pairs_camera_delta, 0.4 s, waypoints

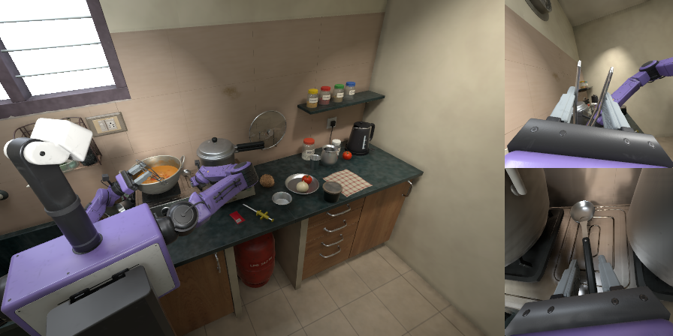R -326 87 1400, -42 26 87, 79 -37 49, 36. L -480 7 1087, 79 -60 12, 59 69 -42, 49. Base. Camera 974, -5 -83 -55

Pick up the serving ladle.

R: position x=+0 y=+0 z=+0 grip=-36 | L: position x=+0 y=+0 z=+0 rotation rx=+0.2 ry=+0.0 rz=+0.3 grip=-10
